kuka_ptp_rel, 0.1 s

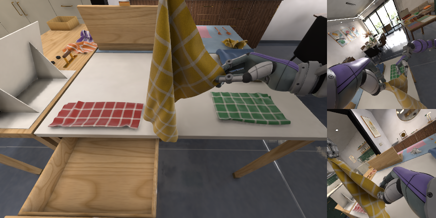R joints 38 57 7 131 96 -51 55, 435 -138 1064, -7 93 -36, 100 7 0, 0, tips 16 44 122, 22 56 125, 4 55 124, -12 51 121. L joints 147 32 -71 88 117 -78 0, 470 4 1256, 2 -12 -99, -39 91 -12, 0, tips 16 -43 122, 22 -56 126, 4 -54 124, -13 -51 122. Torso joints 377. Base. Head 0 50. Camera 180 0 1252, 64 0 -77, 0 -100 0

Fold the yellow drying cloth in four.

R: PTP_REL {A1 1.45, A2 1.62, A3 0.13, A4 -0.18, A5 0.30, A6 -1.09, A7 0.76}
L: PTP_REL {A1 0.55, A2 0.69, A3 -0.52, A4 1.23, A5 -1.04, A6 0.25, A7 3.01}
